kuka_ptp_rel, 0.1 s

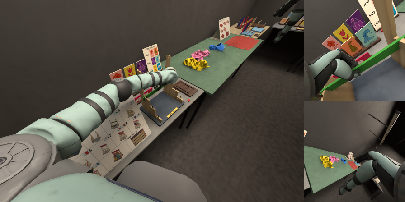R joints 140 74 -119 100 83 -50 82, 588 -244 567, 49 0 -87, 87 0 49, 81, tips 13 -10 103, 18 89 104, 3 90 105. L joints 77 19 -72 45 77 -109 151, 634 155 158, 10 -2 -99, -35 -94 -2, 2, tips 12 -30 104, 20 -43 105, 5 -46 105. Torso joints 332. Base. Head 17 46. Camera 94 23 659, 62 20 -75, 30 -96 -1

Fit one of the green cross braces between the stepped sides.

L: PTP_REL {A1 0.05, A2 -0.43, A3 -0.05, A4 -0.79, A5 -0.25, A6 0.47, A7 -0.41}
L: GRIP(0.0)
